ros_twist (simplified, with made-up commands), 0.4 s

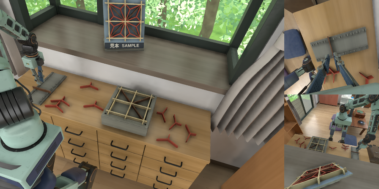R 466 297 110, -1 1 -100, 100 -2 -1, 18. Base. Camera -269 -451 934, 71 11 -69, 26 -96 12

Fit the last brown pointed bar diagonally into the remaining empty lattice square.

twist: {linear: {x: 0.002, y: 0.032, z: -0.089}, angular: {x: 0.00, y: -0.02, z: 0.03}}
gripper: {position: 0.018}
cmd_vel: {linear: {x: 0.000, y: 0.000}, angular: {z: 0.000}}
